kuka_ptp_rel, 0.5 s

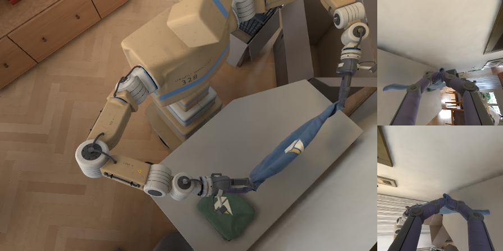R joints 132 55 -123 100 -9 16 -92, 562 -189 1118, 60 74 -30, 8 -43 -90, 0, tips 0 4 144, 0 20 145. L joints 123 63 -109 95 -21 25 -102, 562 251 1112, 60 -74 -31, -7 -43 90, 0, tips 0 8 147, 0 -8 149. Torso joints 390. Base. Camera 464 -358 1941, -22 17 -96, 65 76 -2

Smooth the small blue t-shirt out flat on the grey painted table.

R: PTP_REL {A1 -6.17, A2 -5.40, A3 1.30, A4 -6.92, A5 2.27, A6 -4.91, A7 1.86}
L: PTP_REL {A1 -5.78, A2 -5.34, A3 0.54, A4 -6.00, A5 3.82, A6 -5.78, A7 1.63}
